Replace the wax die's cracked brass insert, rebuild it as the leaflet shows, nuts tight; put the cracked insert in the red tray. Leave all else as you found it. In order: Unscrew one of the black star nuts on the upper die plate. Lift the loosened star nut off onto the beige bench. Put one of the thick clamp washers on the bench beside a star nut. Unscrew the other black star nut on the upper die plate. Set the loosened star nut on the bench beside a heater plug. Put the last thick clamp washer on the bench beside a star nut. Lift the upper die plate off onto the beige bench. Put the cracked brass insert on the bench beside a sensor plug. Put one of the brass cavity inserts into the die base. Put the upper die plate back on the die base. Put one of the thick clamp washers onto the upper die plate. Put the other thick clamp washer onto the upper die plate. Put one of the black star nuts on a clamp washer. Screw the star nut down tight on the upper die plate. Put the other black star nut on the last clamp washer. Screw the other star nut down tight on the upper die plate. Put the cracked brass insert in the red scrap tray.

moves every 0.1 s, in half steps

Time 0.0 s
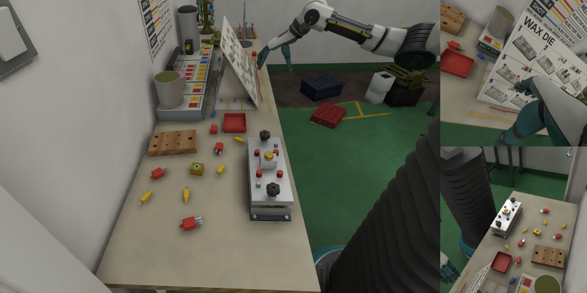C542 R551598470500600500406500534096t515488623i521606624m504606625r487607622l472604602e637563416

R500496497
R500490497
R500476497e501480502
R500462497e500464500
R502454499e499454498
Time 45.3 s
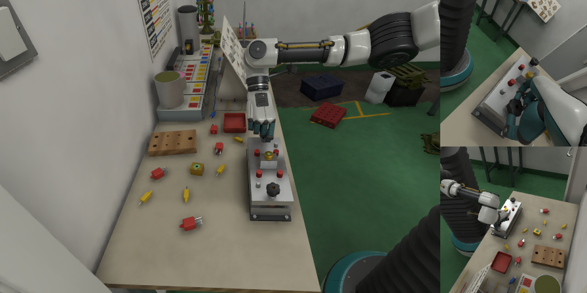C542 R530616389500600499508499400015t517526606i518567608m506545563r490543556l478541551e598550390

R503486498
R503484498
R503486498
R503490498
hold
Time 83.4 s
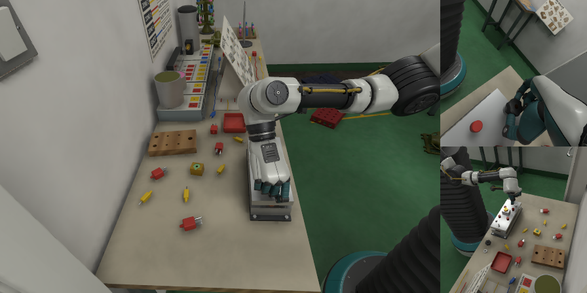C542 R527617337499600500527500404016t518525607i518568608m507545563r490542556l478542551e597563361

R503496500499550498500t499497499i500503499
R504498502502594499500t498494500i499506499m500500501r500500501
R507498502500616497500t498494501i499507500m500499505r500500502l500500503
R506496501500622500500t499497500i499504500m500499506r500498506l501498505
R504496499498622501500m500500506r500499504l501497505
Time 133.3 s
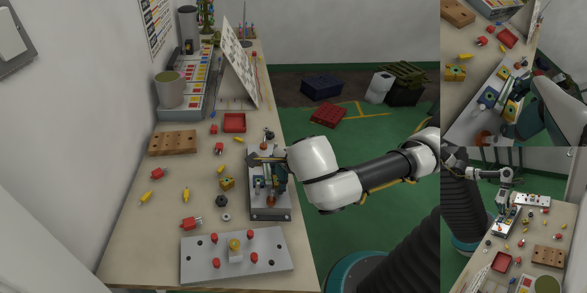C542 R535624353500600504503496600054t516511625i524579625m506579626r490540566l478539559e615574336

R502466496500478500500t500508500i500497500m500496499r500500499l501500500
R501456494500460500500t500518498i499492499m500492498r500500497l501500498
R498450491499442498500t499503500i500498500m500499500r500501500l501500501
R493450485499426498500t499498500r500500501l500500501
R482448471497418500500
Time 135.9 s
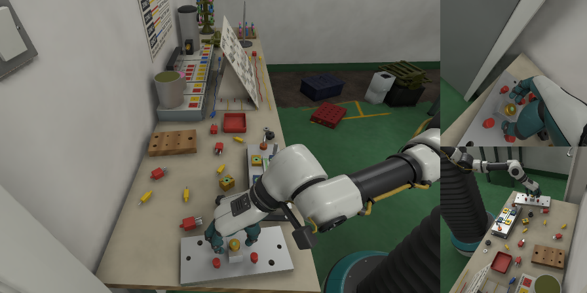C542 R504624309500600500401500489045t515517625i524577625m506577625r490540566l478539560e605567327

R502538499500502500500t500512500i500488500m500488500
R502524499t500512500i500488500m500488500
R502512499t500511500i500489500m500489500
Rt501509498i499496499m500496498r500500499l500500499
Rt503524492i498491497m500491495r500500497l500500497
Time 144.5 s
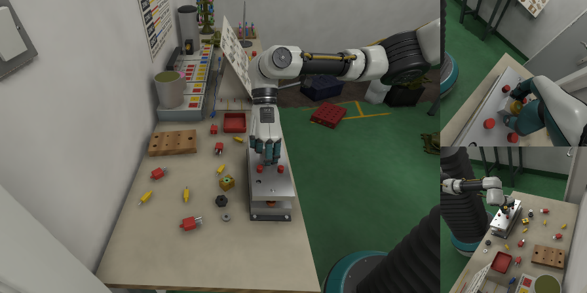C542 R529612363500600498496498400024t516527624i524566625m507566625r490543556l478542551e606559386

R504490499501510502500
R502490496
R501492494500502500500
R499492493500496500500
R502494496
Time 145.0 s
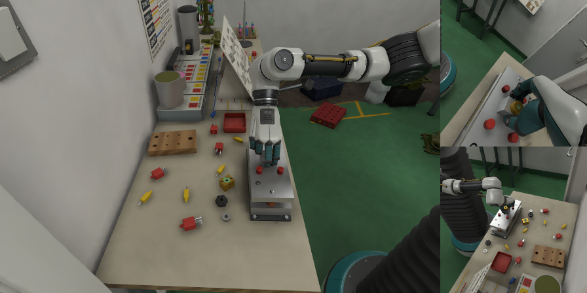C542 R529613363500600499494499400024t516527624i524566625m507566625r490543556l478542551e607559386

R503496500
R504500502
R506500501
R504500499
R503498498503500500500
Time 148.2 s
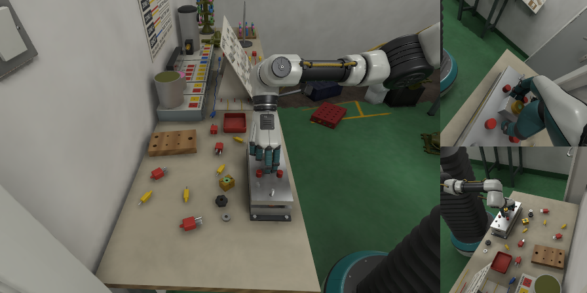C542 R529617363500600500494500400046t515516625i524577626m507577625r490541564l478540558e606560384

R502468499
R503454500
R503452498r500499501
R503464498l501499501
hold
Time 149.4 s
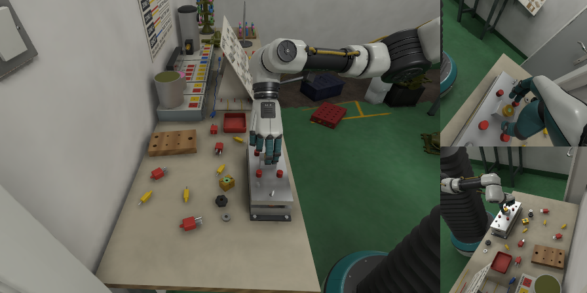C542 R529608363500600500494500400046t515516625i524577626m507577625r490540566l479539560e606558387

hold
Ri500501500
Rt499495501i498507501m499492496
Rt500486501i496517501m498475482
Rt500477499i493523499m499471466
Rt500477498i494521497m501477456
Ri495512497m501489470
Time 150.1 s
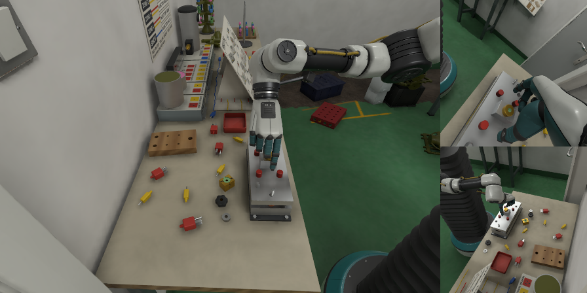C542 R529608363500600500494500400063t515495625i518601625m505546592r490540566l479539560e607558387

Rm501497484
Rm500499494
Rm500500497
hold
Rt500506501i500495501
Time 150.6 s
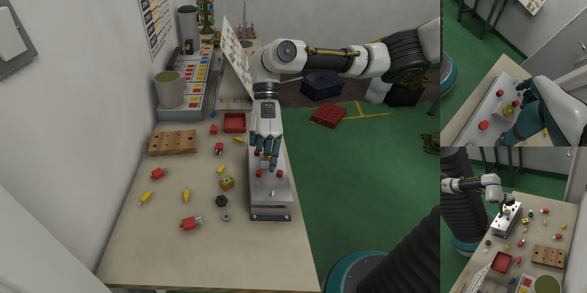C542 R529608363500600500494500400071t515488623i515605624m506543575r490540566l479539560e607558387

R499494496500502500500t501516501i500482498
R493490491500508500500t501516500i500483497
R484484480500516500500t500513495i500485490
R474484470500524500500t500511489i501488485
R468486462500528500500t500511484i501489487
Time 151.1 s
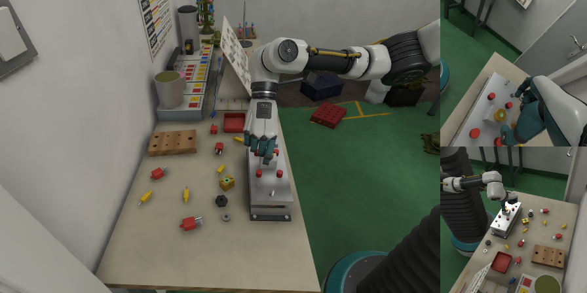C542 R525606359500600500483500402036t516510617i516579612m506543575r490540566l479539560e606559385

R462492458500532500500t500510487i501490493
R461496457500532500500t501511492i500498498
R459502458500532500500t500504499i500499500
R461506457500532503500t500506498i501491497m500500498r500500499l500501498
R461510457500534503500t500502499i500496500m500500499r501500500l500501500
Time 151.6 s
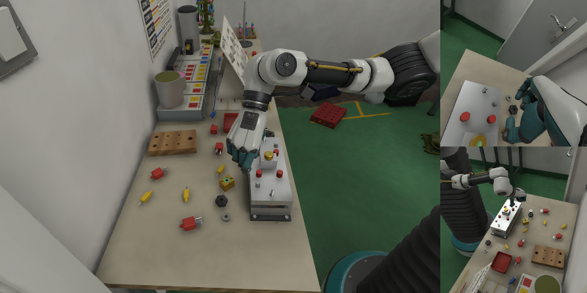C542 R515607349500600499457499410019t516522607i517569607m506543574r490540566l479539559e602562375

R463512460500532503500i500498500r500500501
R463514460500532503500t501505499i501496499r500500499l501500500
R466520460501532502500t501500500i500501500m500500501r499500500l500499500
R466524460500534500500
R470528465498532501500r500500501
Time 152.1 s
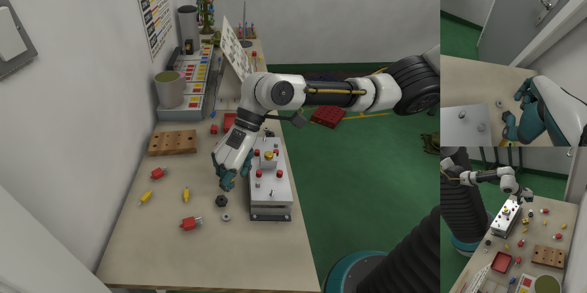C542 R506613340500600498434499425018t517524606i517570607m506543574r490540566l478539559e600564362

R472534468500532503500
R476540473502532503500
R479544476501534502500
R485546481500532503500
R492546486500530503500
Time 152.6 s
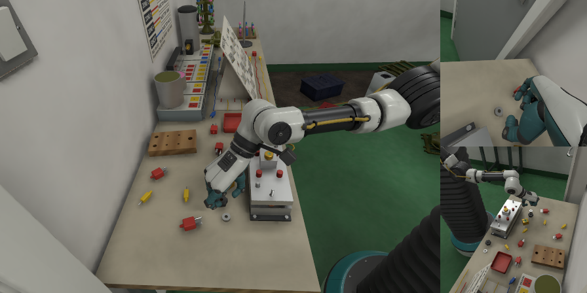C542 R500623334498600498416498445019t517523606i517570607m506543574r490540566l478539560e598564352

R497540492501524502500
R499528496501518502500
R500512497
hold
hold
hold
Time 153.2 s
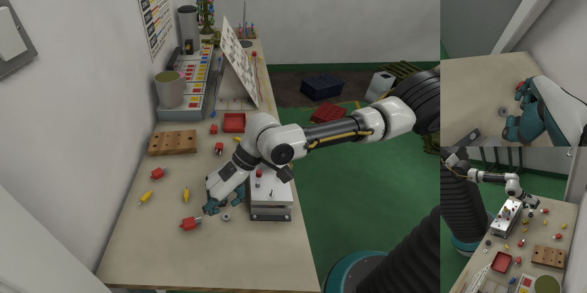C542 R499629334498600499411497454019t517523606i517570607m506543574r490540566l478539560e599565348

hold
R502510499500506500500
R502522499500512500500
R502538496500514500500
R502544496500512500500t500505500i500496500
R502538496
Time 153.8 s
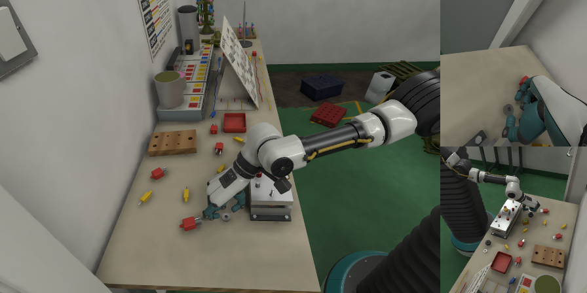C542 R499636333498600499408498461018t517524606i517570607m506543574r490540566l478539560e598564345

R503524500i500496500
R503510500i500496500
R503502500t500501500i500496500
Rt500502501i500496501
Rt500503501
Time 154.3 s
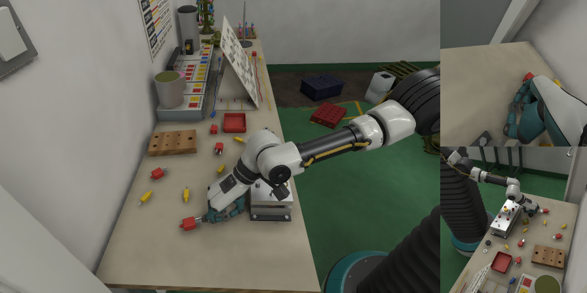C542 R499639333498600499407498462010t517528606i518564608m506543574r490540566l478539560e596562344

Rt500504500
Rt500501499i500498499r500500499
Rt501503498i501496498m500500497r500500497l501501498
Rt500505497i501493496
Ri501494497m500500497r500500497l501501497
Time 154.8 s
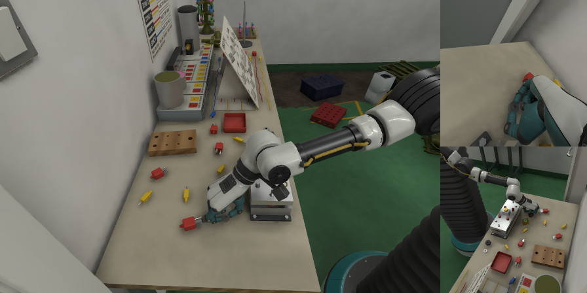C542 R499639333498600499407497462008t518530606i518562607m506543572r490540564l479539558e596562344

R504496499t500506498i501493497m500500497r500500497
R504492499m500500497r500500497l501500498
R506472498m500500497r500500497l500500498
R507442499m500500497r500500497l500500498
R517414502
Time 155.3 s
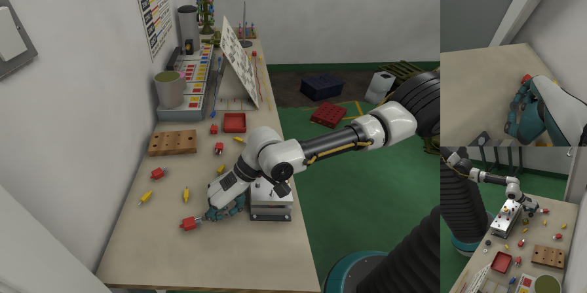C542 R499635333498600499407498462007t517531606i518563607m506543568r490540560l479540555e599565346

R529398505m500500497r500501497l500501498
R546396507
R567404508
R588422512m500501498r500501499l500501498
R602456516
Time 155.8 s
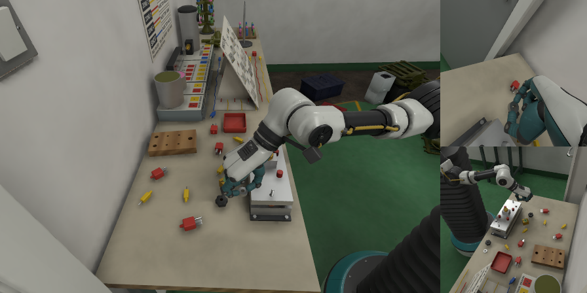C542 R512613335497600499407497462007t517531606i518563607m506543564r490541557l478541552e614574355

R601488515
R580516511m500501499r499501499
R549522507
R522516503
hold
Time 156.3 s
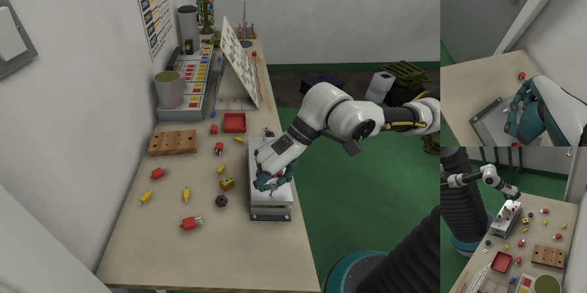C542 R528614338498600499407497462008t517531606i518563607m506545563r490542556l478542551e628578361

hold
hold
hold
R502498499
R502502499
R502504499
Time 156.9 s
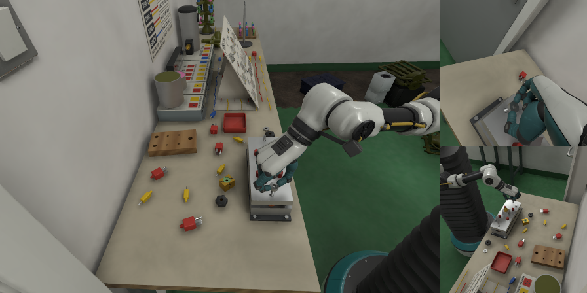C542 R528615338498600499407498462008t517531606i518563607m506545563r490542556l478542551e628578361

R502506499
R502504499
R502504499
hold
R502500499
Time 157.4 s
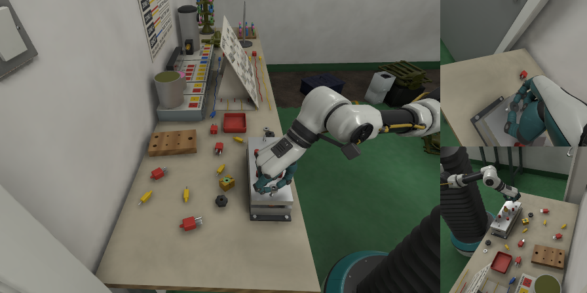C542 R528616338498600499407498462008t517531606i518563607m506545563r490542556l478542551e629578361

R502500499
hold
R502502499
R502504499
R502508499
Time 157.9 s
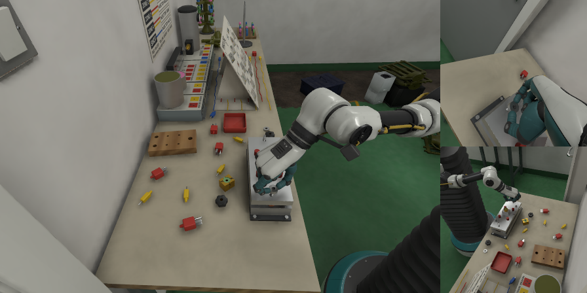C542 R528617338498600499407498462008t517531606i518563607m506545563r490542556l478542551e629578361

R502508499
R502510499
R502510499
R502510499
R502508499i501493498r500501500
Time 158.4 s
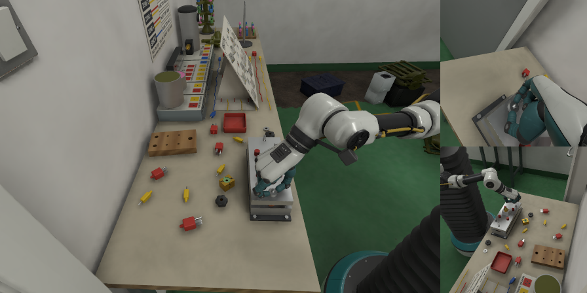C542 R528620338498600499407498462008t517531606i518563607m506545563r490542556l478542551e629579361

R502506499t500503499i500497499
Rt500499500i500501500r500499500
Rt500497500i500502499r500499500
Rt500495500i500504500
Rt499493500i499507500m500499503r500499502l500499502
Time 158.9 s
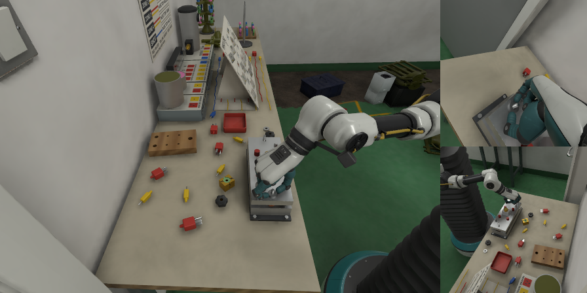C542 R528622338498600499407498462012t517528606i518565607m506545563r490542556l478542551e629579360

Ri499506500m500499506r500499504l500499503
Rl501497504
Ri500501500m500500506r500499506l501499505
Rm500500506
Rr500500504l500500503
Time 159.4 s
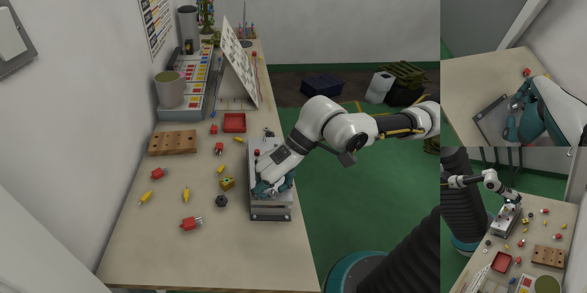C542 R528622338498600499407498462020t516523606i517571608m506544571r490540563l479539557e629579360

Rr500500502
Rm500500501r500500502l500500502
hold
R502494499
R502484499500502500500
R502470503
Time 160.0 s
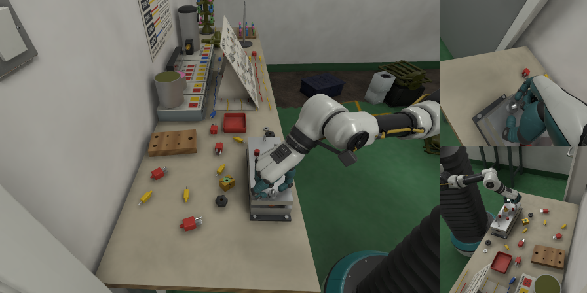C542 R528620338498600499407498463020t516523606i517571608m506544574r490540566l478539559e629579361

R505452519500508500500
R507438541501514502500
R510438574500520500500
R514446601500524500500
R517464622500528500500
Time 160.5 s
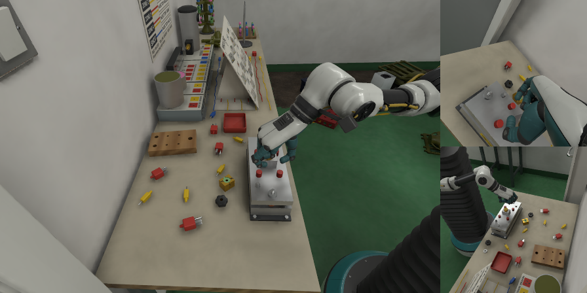C542 R530608354497600499403497477020t516523606i517571608m506544574r490540566l478539559e631575375

R518476626500530500500
R518488626500530500500
R517496629500530500500
R517504629500530500500
R516510627500530500500
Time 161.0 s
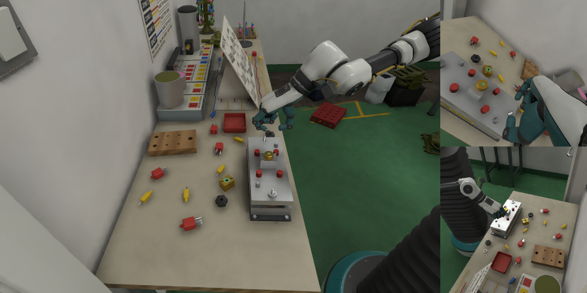C542 R534607386497600500400497502020t516523606i517571608m506544574r490540566l478539559e637555408

R516520627502532499500
R516528624500532500500
R514540619500530500500
R515550613500530500500
R513566597503530500500
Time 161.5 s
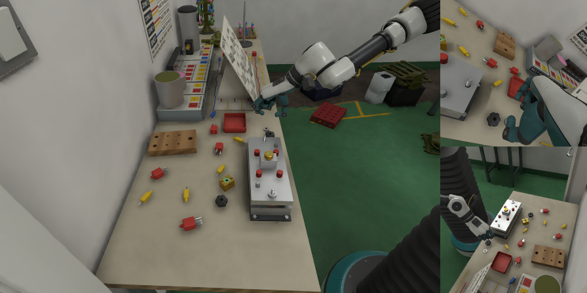C542 R538616416498600500404498527020t516523606i517571608m506544574r490540566l478539559e639540419

R511572575503526500500
R507566545500520500500
R505546522500514500500
R502524506
R501508502503502500500
